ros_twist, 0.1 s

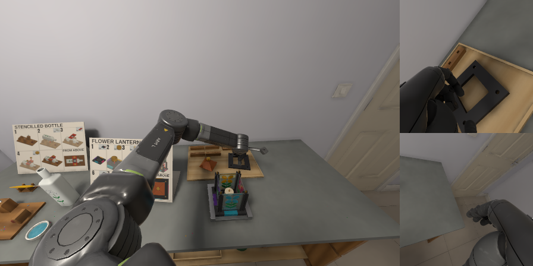R 418 -127 521, 0 0 -100, 100 0 0, 96, tips 15 -12 123, 21 106 124, 4 106 125, -13 107 122, -28 104 102. L 619 289 77, 0 0 -100, -92 -38 0, 25, tips 16 -19 106, 17 -75 108, 6 -44 74, -10 -41 66, -21 -39 60. Base. Head 44 31. Camera 76 63 628, 59 59 -55, 70 -72 -3

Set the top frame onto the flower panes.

right_twist: {linear: {x: 0.000, y: 0.000, z: 0.000}, angular: {x: 0.00, y: 0.00, z: 0.00}}
right_gripper: {position: 0.096}
right_thumb: {thumb_x: 0.000, thumb_y: 0.000, thumb_z: 0.000}
right_index: {index_x: 0.000, index_y: 0.000, index_z: 0.000}
right_middle: {middle_x: 0.000, middle_y: 0.000, middle_z: 0.000}
right_ring: {ring_x: 0.000, ring_y: 0.000, ring_z: 0.000}
right_little: {little_x: 0.000, little_y: 0.000, little_z: 0.000}
left_twist: {linear: {x: 0.029, y: 0.020, z: -0.090}, angular: {x: 0.02, y: -0.01, z: 0.57}}
left_gripper: {position: 0.025}
left_thumb: {thumb_x: 0.000, thumb_y: 0.000, thumb_z: 0.000}
left_index: {index_x: 0.000, index_y: 0.000, index_z: 0.000}
left_middle: {middle_x: 0.000, middle_y: 0.000, middle_z: 0.000}
left_ring: {ring_x: 0.000, ring_y: 0.000, ring_z: 0.000}
left_little: {little_x: 0.000, little_y: 0.000, little_z: 0.000}
cmd_vel: {linear: {x: 0.000, y: 0.000}, angular: {z: 0.00}}
head: {pan: 0.00, tilt: 0.00}
